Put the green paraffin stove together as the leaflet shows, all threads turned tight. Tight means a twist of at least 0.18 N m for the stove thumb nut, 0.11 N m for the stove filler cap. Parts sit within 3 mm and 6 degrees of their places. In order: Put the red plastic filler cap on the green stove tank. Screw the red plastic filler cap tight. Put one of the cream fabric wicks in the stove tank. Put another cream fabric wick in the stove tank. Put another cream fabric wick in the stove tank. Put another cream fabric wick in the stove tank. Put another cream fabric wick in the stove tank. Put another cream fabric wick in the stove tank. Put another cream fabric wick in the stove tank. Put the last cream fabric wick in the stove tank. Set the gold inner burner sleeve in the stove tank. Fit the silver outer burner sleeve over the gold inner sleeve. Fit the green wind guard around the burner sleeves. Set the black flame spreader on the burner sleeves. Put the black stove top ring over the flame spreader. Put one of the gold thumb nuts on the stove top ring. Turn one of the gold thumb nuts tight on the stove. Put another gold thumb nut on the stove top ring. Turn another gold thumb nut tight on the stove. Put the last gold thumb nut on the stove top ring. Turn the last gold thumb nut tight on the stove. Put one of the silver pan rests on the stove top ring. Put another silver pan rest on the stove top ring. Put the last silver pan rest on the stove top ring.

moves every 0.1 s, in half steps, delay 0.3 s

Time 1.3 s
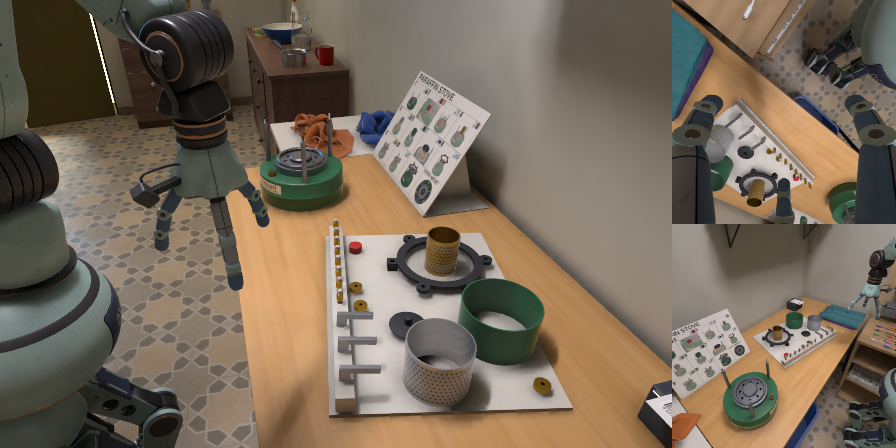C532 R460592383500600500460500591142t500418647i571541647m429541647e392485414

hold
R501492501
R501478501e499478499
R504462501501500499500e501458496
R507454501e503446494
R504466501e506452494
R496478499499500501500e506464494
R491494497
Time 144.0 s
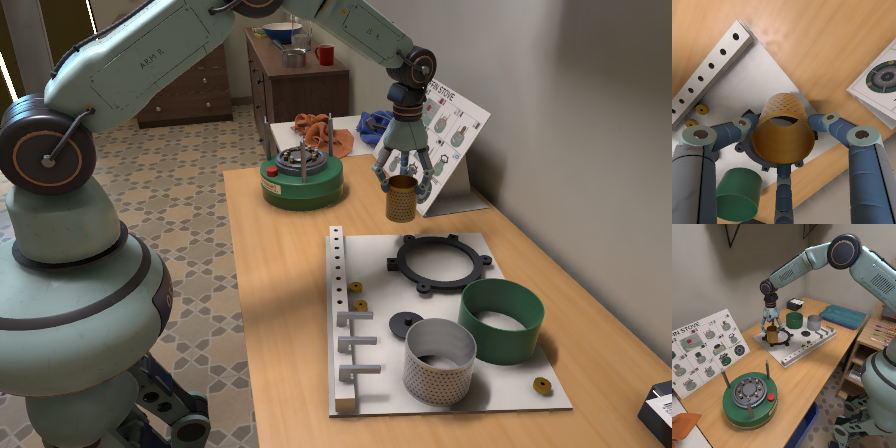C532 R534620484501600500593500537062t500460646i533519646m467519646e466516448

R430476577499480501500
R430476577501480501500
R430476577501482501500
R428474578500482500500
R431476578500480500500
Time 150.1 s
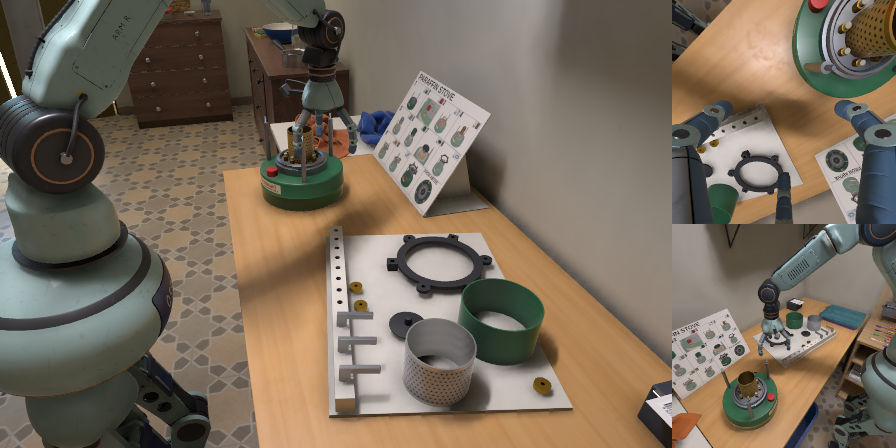C532 R494609504499600500580501560124t500430646i561535646m440535647e443497453

R539516404500518500500
R537516405499516499500
R537516405497518500500
R539514406497518500500
R540516402499518499500
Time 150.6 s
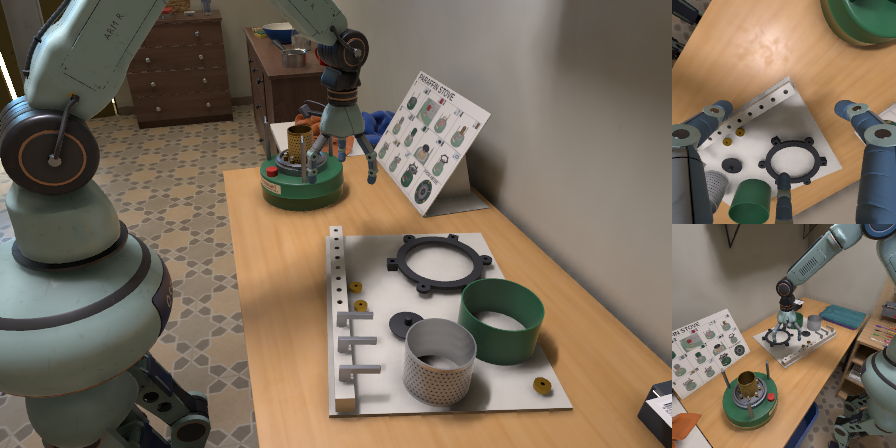C532 R504614476499600501589500546124t500430646i561535646m440535647e448494441

R539516404499516499500
R539516404500516500500
R539516404500518500500
R539516404499518499500
R539516404499518499500
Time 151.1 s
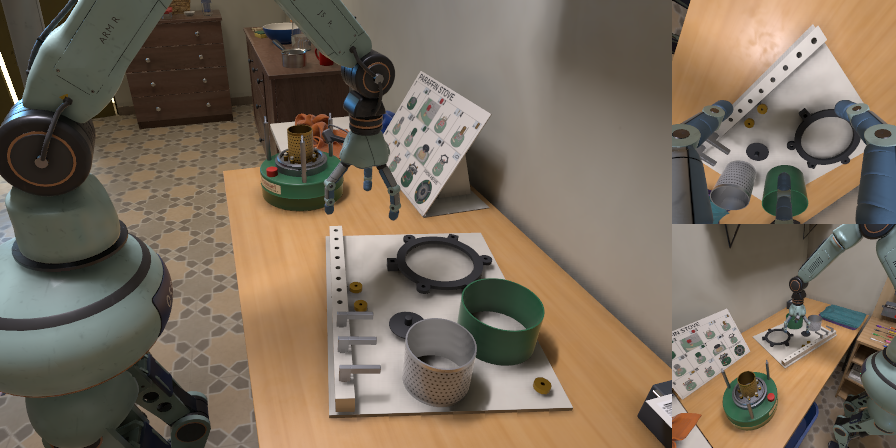C532 R515618450499600501595501531124t500430646i561535646m440535647e454496430

R539516404499518499500
R539514404499516499500
R539516404497516500500
R537516405497518500500
R537516405500518500500
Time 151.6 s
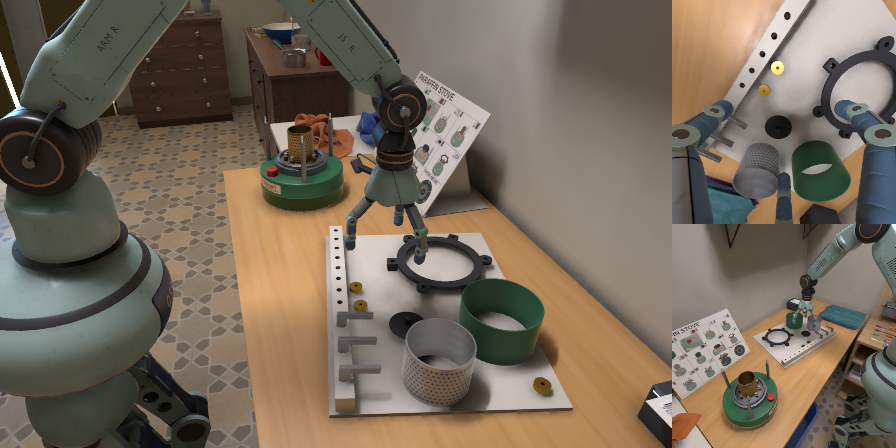C532 R525622423500600501599500514124t500430646i561535646m440535647e462500419

R539514404500518500500
R539514406499516499500
R536514412499516499500
R528512429499512499500
R521510445499510499500
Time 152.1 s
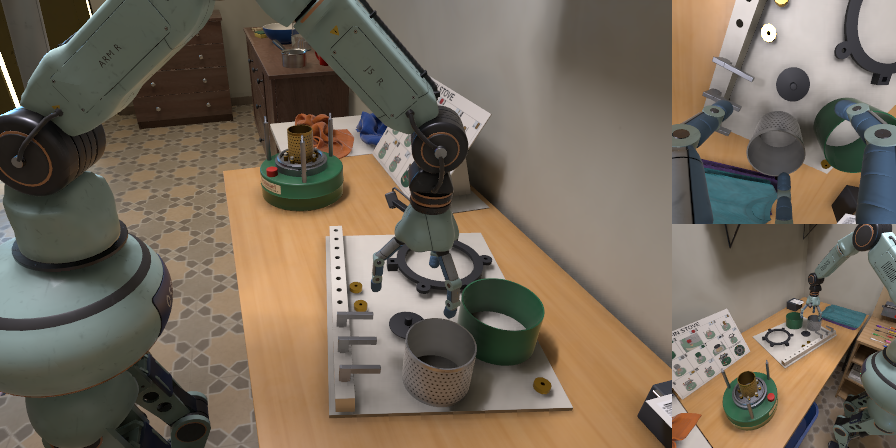C532 R535626396499600501600501498124t500430646i561535646m440535647e469508406

R512506467
R506502489
hold
R500500500
hold
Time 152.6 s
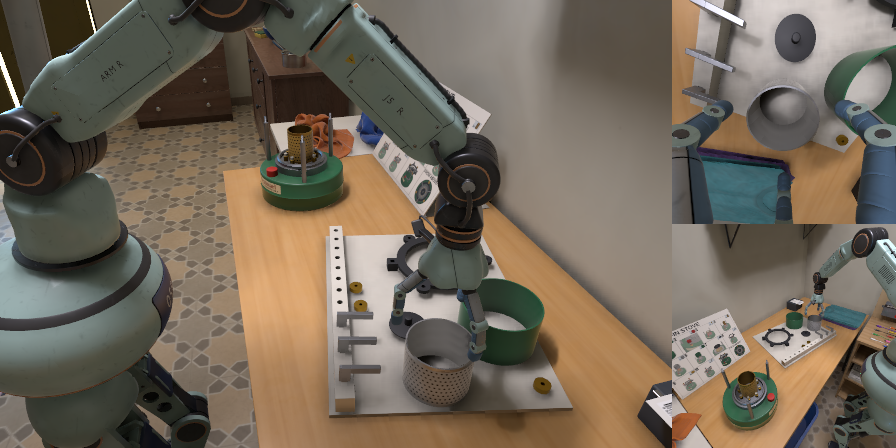C532 R540628384500600500600500490124t500430646i561535646m440535647e472513399

R500508500
R497522500500502500500
R494536500
R497546500
R500544500
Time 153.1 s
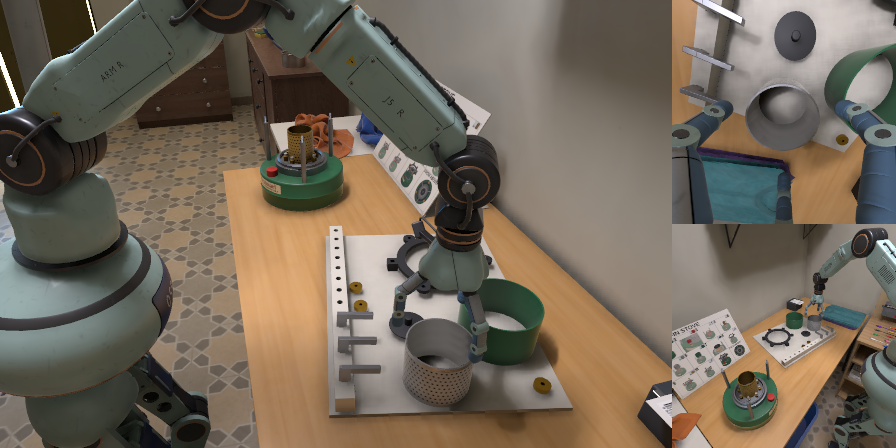C532 R540631384500600500599500490124t500430646i561535646m440535647e473514399

R500536500
R500524500
hold
hold
hold
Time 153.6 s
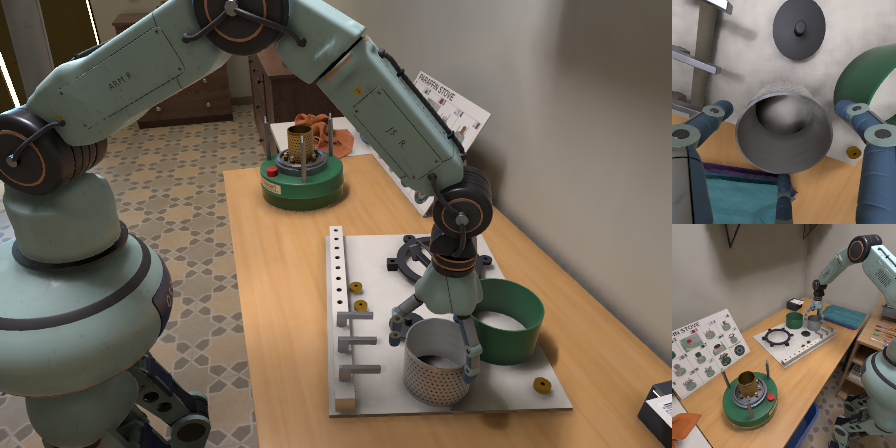C532 R539641383500600500599500490124t500430646i561535646m440535647e476520398

hold
Rt500508500i489494500m510494500
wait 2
Rt500505500i499500500m500499500
Rt500505502i489494501m510494501
Rt500517501i473485498m527485498
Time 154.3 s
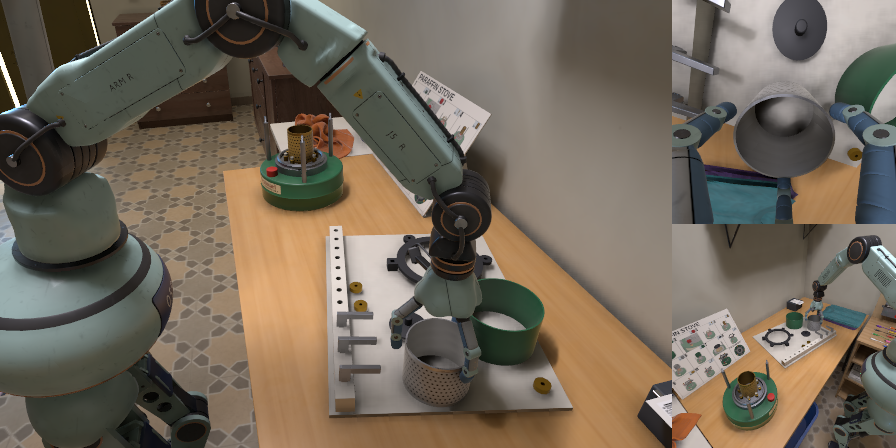C532 R539641383500600500599500490108t500436646i553530646m447530647e476520398

Rt500530498i458476490m543476490
Rt500533496i456475488m545476488
Rt500530497i459478490m541478490
Rt500525498i464481493m536481493
Rt500520499i470484495m531484495
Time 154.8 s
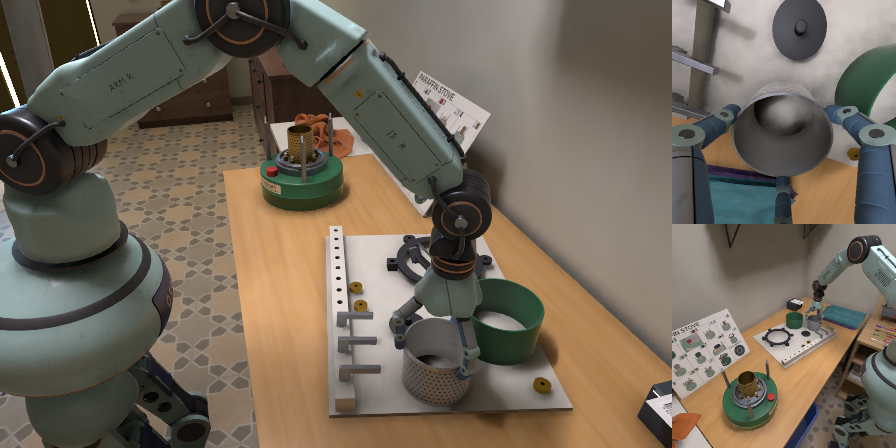C532 R539641383500600500599500490102t500439647i551528647m449528647e476520398

Rt500515500i475487497m525487497
Rt500512500i480489498m520490498
Rt500509500i483491499m517492499
Rt500508501i485493500m515493500
Rt500507501i486494500m514494500
R500488500
R500468500t500510500i484492499m516492499
R497444509500498500500t500513500i480490499m519491499
R492420520500494500500t500514500i479490498m521490498
R483416540500490500500
R475426562500486500500t500513500
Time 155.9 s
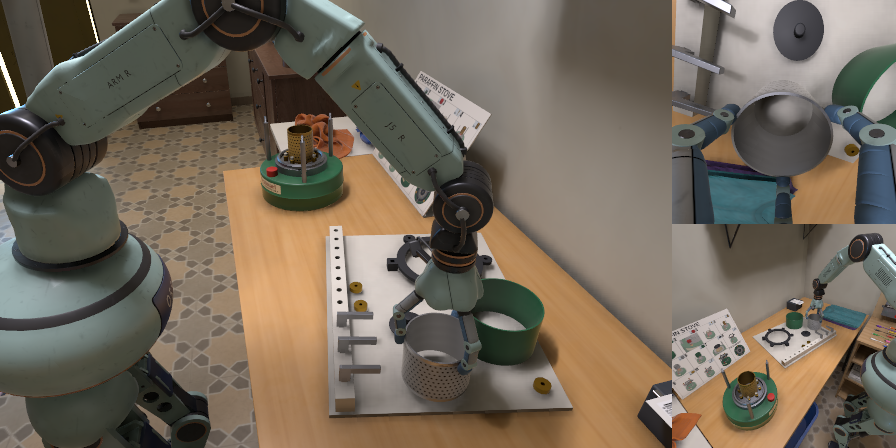C532 R539636384500600500599500490103t500438647i551528647m449528647e475518399

R468446581500482500500i480490499m520490499
R464460594500480500500
R461470596501480501500t500511500i481491499m519491499
R461472596501478501500
R461472596501478501500
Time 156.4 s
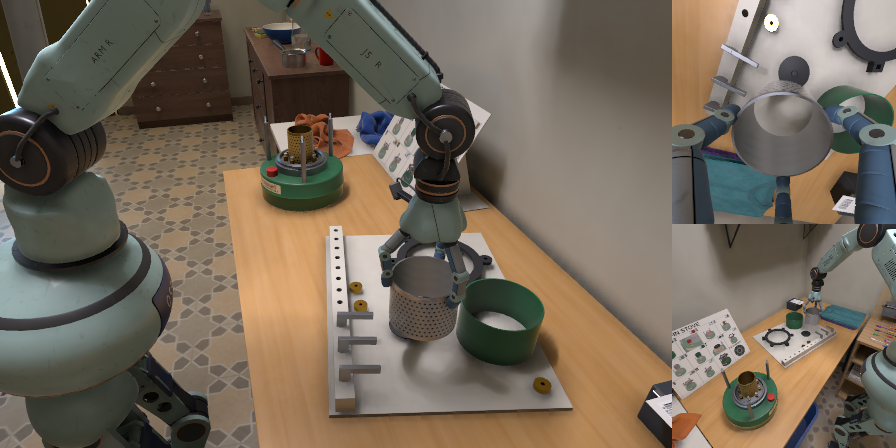C532 R532617402501600500600499504103t500439647i551528647m449528647e463501409

R461474596501478501500
R463474598500478500500i482491499m518491499
R463474595500478500500
R460472598501478501500
R461472599501478501500
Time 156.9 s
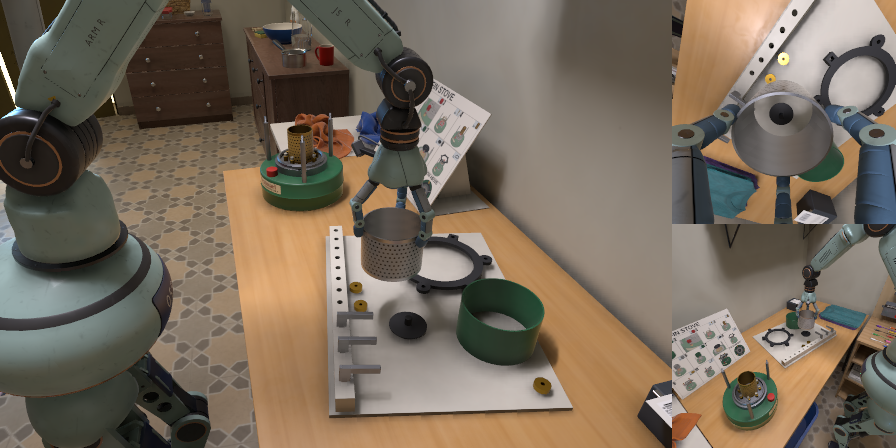C532 R522609429500600500597500525103t500439647i551528647m449528647e454493421

R461474596501478501500
R460474598501478501500
R461474596501478501500
R461472596501478501500
R461472596500478500500
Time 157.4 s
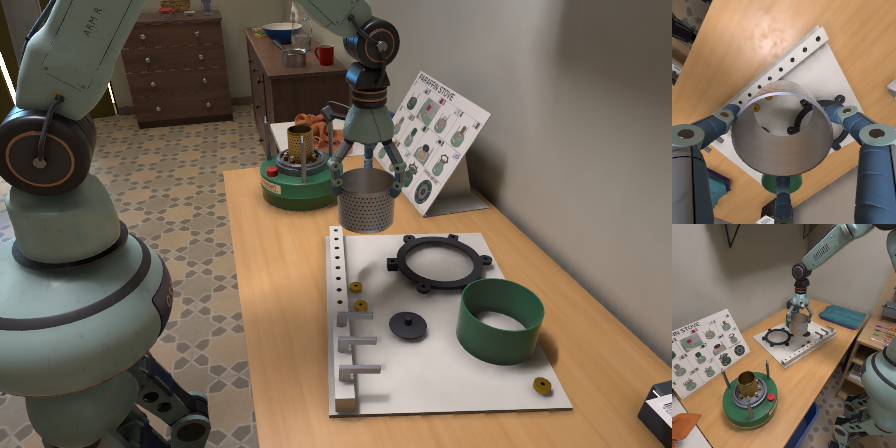C532 R512602456500600500590500544103t500439647i551528647m449528647e445489430

R463474595500480500500
R461474596501480501500
R463474598501478501500
R463472598501478501500
R461472596501478501500
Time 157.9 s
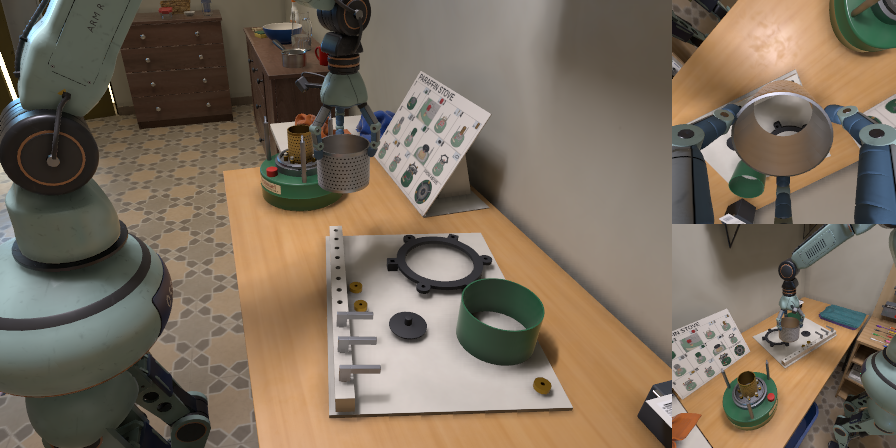C532 R502595482500600499579500562103t500439647i551528647m449528647e440488440

R461474594501478501500
R461474596501478499500
R463474595501478499500
R463474595501478501500
R461474596501478501500
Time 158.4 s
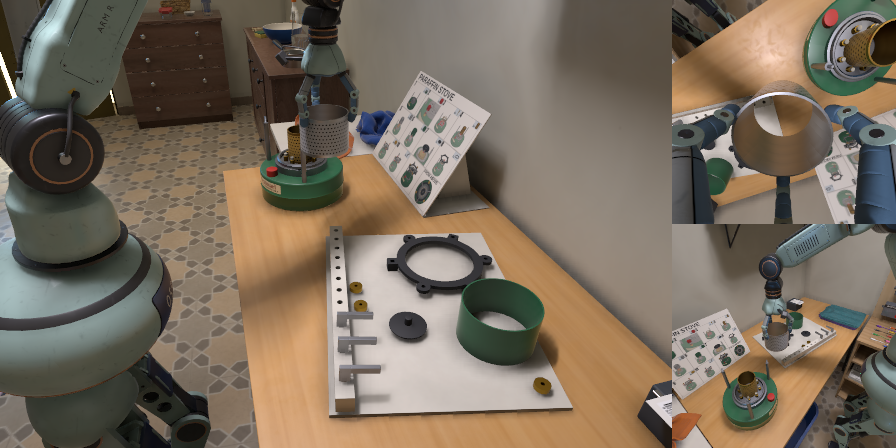C532 R492588507500600500565501576103t500439647i551528647m449528647e437491448

R461474596501478501500
R461478596500478500500
R461486599501478499500
R465510587503482500500
R474544564501486501500
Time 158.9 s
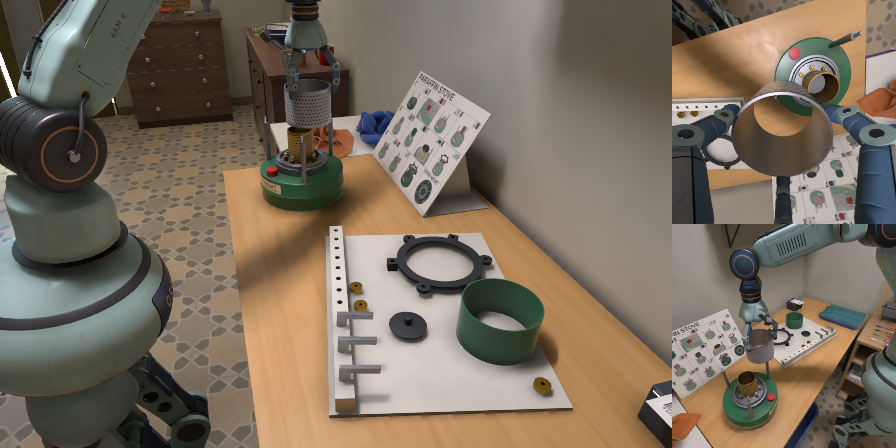C532 R481581536500600499546501589103t500439647i551528647m449528647e435500465

R485560538
R494554517501496499500
R499534504
Rt500510500m517491499
R501502499
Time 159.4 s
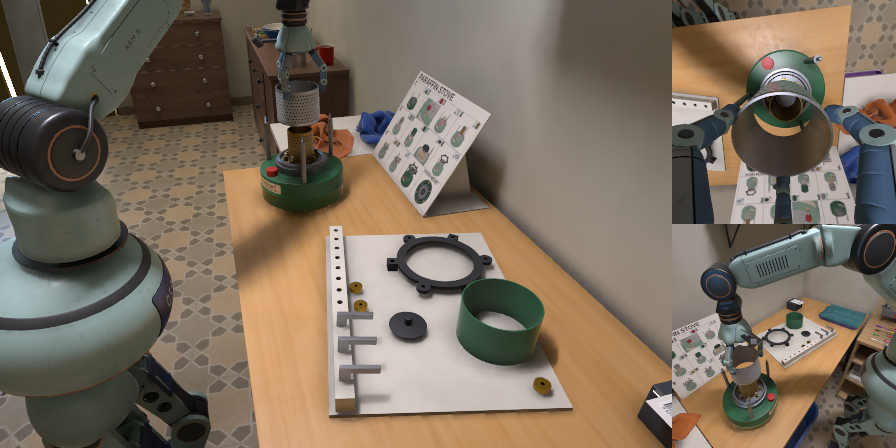C532 R476591552500600500536501593103t500439647i551528647m449528647e435511477

hold
hold
R500520500
R500544503500500503500
R501562504i483492499
R503570503
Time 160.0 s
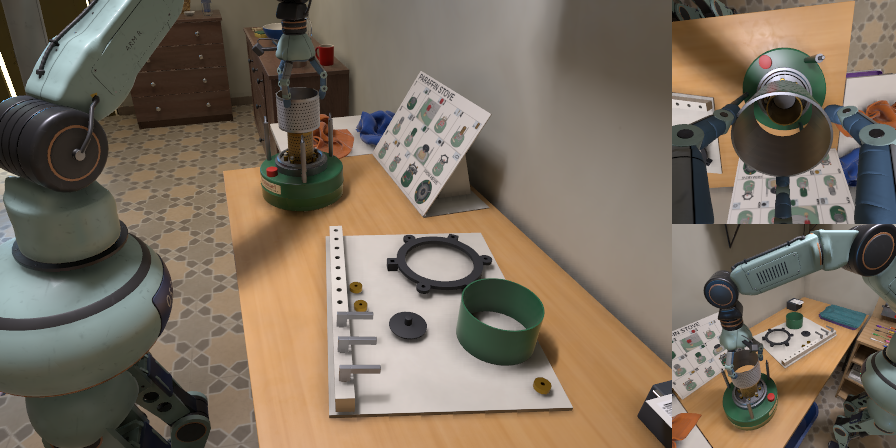C532 R476593551500600500536500593103t500438647i551528647m449528647e435511477

R503562503
R501546501500500500500
R500536500
R500532500
R500528500
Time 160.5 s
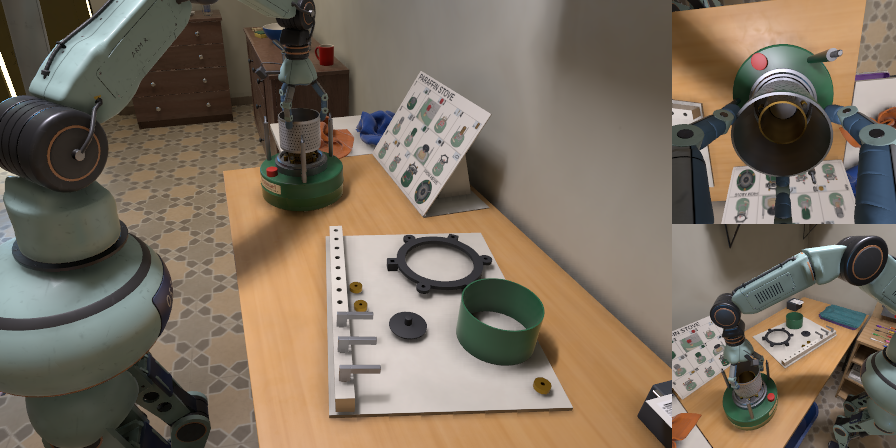C532 R476609552499600500536501593103t500438647i551528647m449528647e438518481

R500524500
R500514500
hold
Ri484492500m516492500
hold
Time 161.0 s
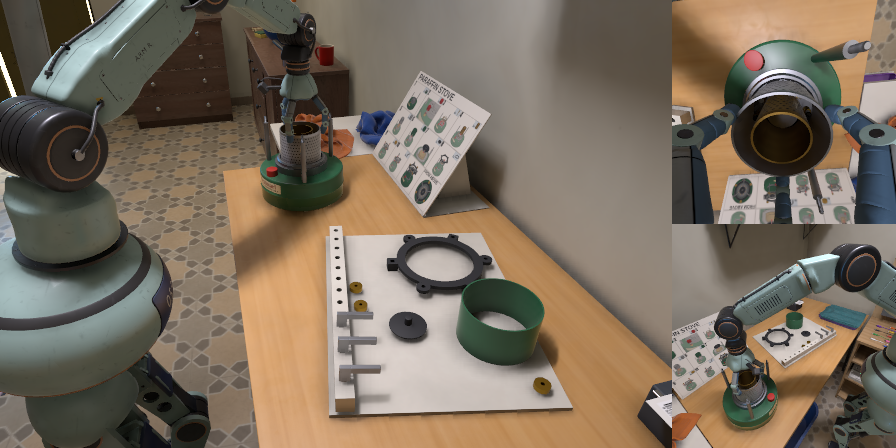C532 R476617552499600500536501593103t500438647i551528647m449528647e438520482

R500504500t500507501i488494500m512494500
Rt500502500i496498500m504498500
Rt500499500i501501500m499500500
Rt500497500i503502500m497502500
Rt500495500i504503500m496502500
Rt500485500i514509500m486509500
Rt500484500i517511500m483511500
Rt500489500
Rt500495499
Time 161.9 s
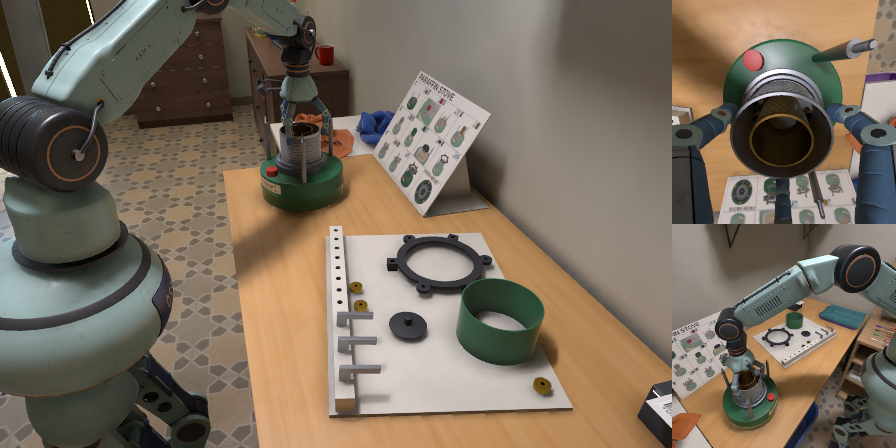C532 R476617552499600500536501593112t500433647i555530647m445530647e438520482

Rt500498500
Rt500499500
Rm501501500
hold
hold
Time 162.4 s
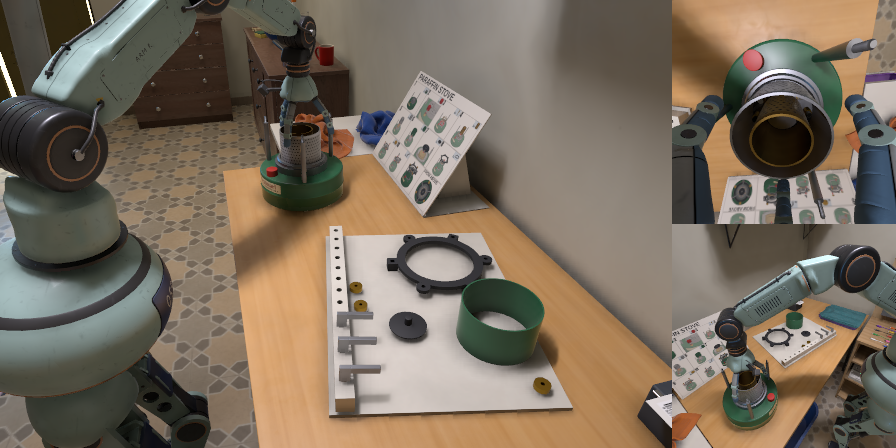C532 R476617552499600500536501593142t500418647i571541647m429540647e438520482

R500496500
R500478500
R503456497
R510434484500504500500
R520426469500506500500
R539454443499512501500
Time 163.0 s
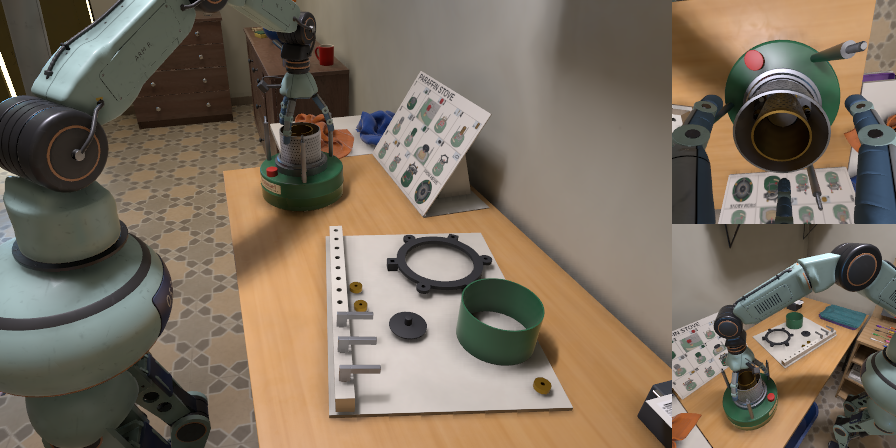C532 R476613552499600500536501593142t500418647i571541647m430541647e438518481

R555490422499516501500
R560512413500518500500
R560516410499518499500
R560518410499520499500
R560518413500520500500
